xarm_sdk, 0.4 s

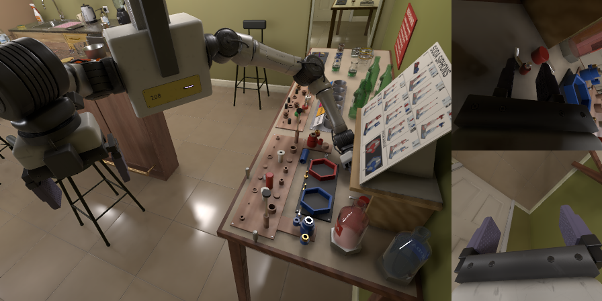R 567 -253 485, 0 0 -100, 0 100 0, 94. L 542 524 30, 89 -32 -33, -14 -87 48, 35. Base. Camera 910 -150 751, -71 28 -65, 44 89 -10
right.set_servo_cartesian([567.2, -253.2, 485.2, 180.0, 0.0, 180.0])
right.set_gripper_position(850)
left.set_servo_cartesian([541.6, 523.7, 29.9, 124.9, -54.5, 40.5])
left.set_gripper_position(317)
base.move(0.0, 0.0, 0.0)

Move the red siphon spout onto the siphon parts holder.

right.set_servo_cartesian([567.1, -253.3, 485.2, 180.0, 0.0, 179.9])
left.set_servo_cartesian([544.6, 522.2, 30.7, 125.0, -55.1, 40.3])
base.move(-0.1, -0.1, 0.0)
